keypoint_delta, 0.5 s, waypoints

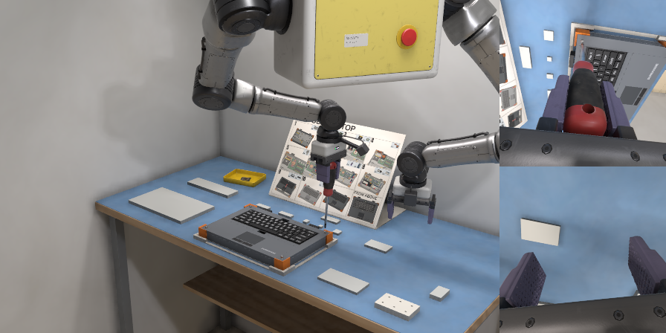R 430 709 1544, 6 98 17, 94 0 -34, 94. L 209 618 1608, -1 100 0, -70 0 -72, 31. Base. Camera 829, 0 34 94, 100 1 0

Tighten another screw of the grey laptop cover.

R500500500500500500500500500 L500500502554500500447499502 B500500500
